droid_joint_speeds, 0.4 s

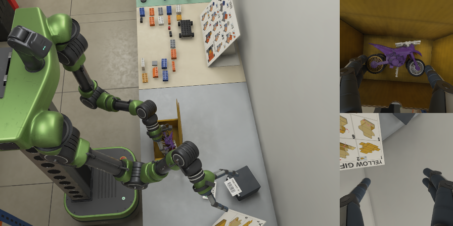R joints 10 35 116 -41 -106 -78, 677 -397 1181, 81 -17 -56, 37 89 26, 114, tips 0 -66 146, 12 65 147, -12 65 147. L joints -31 -3 118 26 -80 118, 447 -25 854, 31 0 -95, 1 -100 0, 123, tips 0 71 145, 12 -70 147, -12 -70 147. Torso joints 590. Base. Camera 462 -739 2419, 1 49 -87, 100 -7 -3

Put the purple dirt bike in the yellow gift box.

[0.00, 0.00, 0.00, 0.00, 0.00, 0.00, 0.09, 0.000, 0.000, 0.000, 0.000, 0.000, 0.000, 0.000, 0.000, 0.000, 0.00, 0.00, -0.01, 0.00, 0.01, 0.00, 0.00, 0.000, 0.036, -0.010, 0.000, -0.032, -0.007, 0.000, -0.034, -0.007, 0.000, 0.000, 0.000, 0.000]
